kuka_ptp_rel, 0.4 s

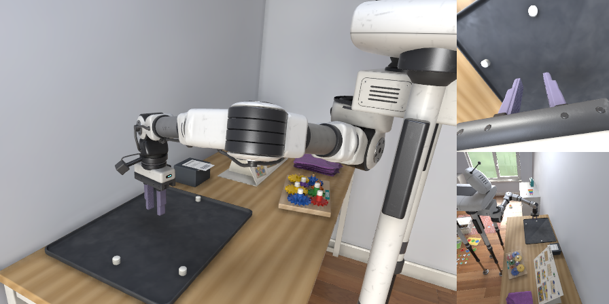R joints -84 104 99 105 79 78 73, 654 263 133, -1 0 -100, 100 -3 -1, 36. Torso joints 627. Base. Camera 59 761 553, 56 -77 -32, -80 -60 5

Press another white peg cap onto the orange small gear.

PTP_REL {A1 2.52, A2 -5.22, A3 3.70, A4 -17.18, A5 1.96, A6 -0.32, A7 14.30}
